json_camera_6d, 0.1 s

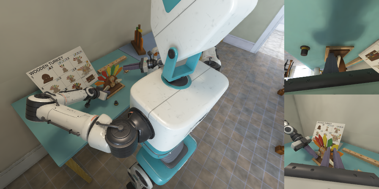R -122 -191 999, -98 11 19, 7 -67 74, 13. L -249 -14 1032, 24 -5 97, -91 -36 21, 0. Base. Camera 820, 7 -65 -75
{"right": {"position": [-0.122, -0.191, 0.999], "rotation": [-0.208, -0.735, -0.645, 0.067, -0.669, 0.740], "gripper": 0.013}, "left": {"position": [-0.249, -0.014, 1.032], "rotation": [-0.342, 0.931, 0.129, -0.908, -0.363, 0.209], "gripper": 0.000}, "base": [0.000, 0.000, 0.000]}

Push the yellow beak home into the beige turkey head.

{"right": {"position": [-0.132, -0.157, 0.986], "rotation": [-0.001, -0.711, -0.703, 0.139, -0.696, 0.704], "gripper": 0.000}, "left": {"position": [-0.249, 0.003, 1.042], "rotation": [-0.344, 0.934, 0.095, -0.907, -0.356, 0.223], "gripper": 0.000}, "base": [0.000, 0.000, 0.000]}
